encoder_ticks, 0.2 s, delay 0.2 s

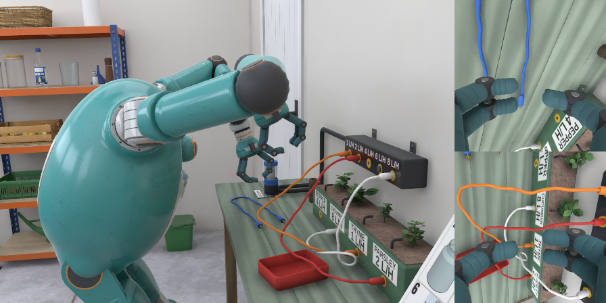R joints 108 78 -59 139 86 -86 83, 420 -149 273, 45 11 -89, 89 7 46, 24, tips 0 -21 130, 12 20 131, -12 20 131. L joints 123 71 -111 139 66 -57 -66, 408 150 111, 31 -10 -95, 93 24 28, 24, tips 0 21 130, 12 -20 131, -12 -20 131. Torso joints 426. Base. Camera 114 -1209 497, 13 97 -20, 99 -14 -3
3282,2930,1372,3630,3031,1070,2998,24,0,-21,130,12,20,131,-12,20,131,3453,2853,780,3624,2801,1402,1299,24,0,21,130,12,-20,131,-12,-20,131,426,0,0,2048

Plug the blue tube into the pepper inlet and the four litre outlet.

3282,2930,1372,3630,3031,1070,2997,24,0,-21,130,12,20,131,-12,21,131,3458,2829,800,3619,2798,1393,1327,24,0,21,130,12,-20,131,-12,-20,131,426,0,0,2048
